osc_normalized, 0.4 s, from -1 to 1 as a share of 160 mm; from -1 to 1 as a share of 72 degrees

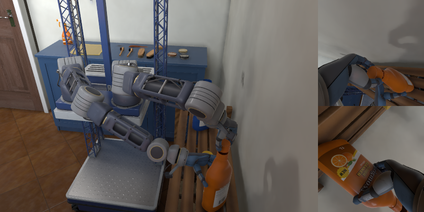R 644 563 128, 67 71 -21, -73 69 0, 81, tips 13 -11 103, 18 90 104, 3 90 105, -11 90 101. L 652 569 277, 0 0 -100, 76 -65 0, 33, tips 12 -17 104, 17 -61 106, 4 -62 105, -11 -56 102. Camera 1254 464 768, -84 -13 -52, -16 99 0

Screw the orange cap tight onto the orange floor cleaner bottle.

[0.000, 0.000, 0.000, 0.000, 0.000, 0.000, -0.83, 0.000, 0.000, 0.000, 0.000, 0.000, 0.000, 0.000, 0.000, 0.000, 0.000, 0.000, 0.000, 0.002, 0.002, -0.061, 0.000, 0.000, 0.000, 0.57, 0.000, 0.000, 0.000, 0.000, 0.000, 0.000, 0.000, 0.000, 0.000, 0.000, 0.000, 0.000]
